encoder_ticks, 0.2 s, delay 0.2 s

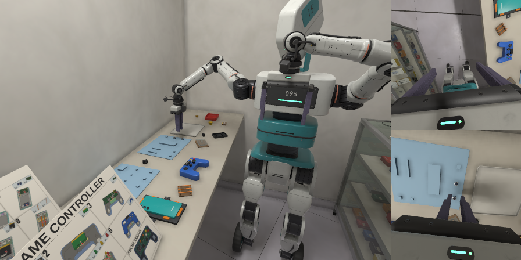R joints 63 141 -98 106 -74 61 -133, 30 -640 82, 0 0 -100, -100 -3 0, 27. L joints 125 10 -90 87 124 -98 80, 372 -15 349, 0 0 -100, 0 -100 0, 128. Torso joints 405. Base. Camera 1168 8 611, -84 -39 -38, -42 91 -1
2762,3655,933,3249,1202,2740,531,27,3468,2157,1029,3036,3460,937,2956,128,405,0,0,2048

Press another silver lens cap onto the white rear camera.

2764,3653,913,3264,1188,2718,546,27,3468,2157,1029,3035,3460,937,2955,128,405,0,0,2048
